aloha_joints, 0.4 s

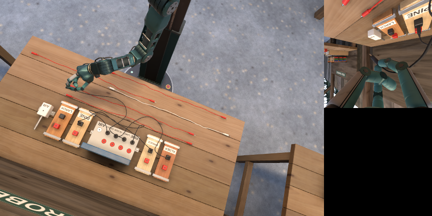R joints 29 8 114 -37 -88 -43, 477 -313 182, 71 -51 -48, 70 54 46, 16, tips 0 29 107, 8 5 150, -8 5 150. Torso joints 757. Base. Camera 728 119 1194, -31 5 -95, -34 93 16
[0.506, 0.137, 1.984, -0.650, -1.543, -0.757, 0.11, 0.000, 0.029, 0.107, 0.008, 0.005, 0.150, -0.008, 0.005, 0.150, 0.757, 0.000, 0.000, 0.000]

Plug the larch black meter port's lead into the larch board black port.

[0.555, 0.381, 1.785, -0.280, -1.673, -0.459, 0.00, 0.000, 0.029, 0.107, -0.003, -0.001, 0.142, 0.003, 0.000, 0.143, 0.757, 0.000, 0.000, 0.000]
